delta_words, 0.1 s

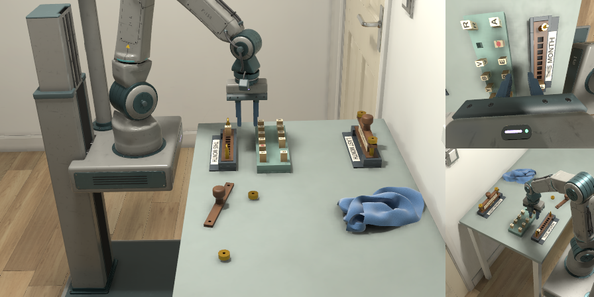R 39 720 1528, -1 100 0, -100 -1 3, 34. Camera 1594, -2 47 88, 100 4 0

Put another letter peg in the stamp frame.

R right 29 down 4 near 26 tipaway 0
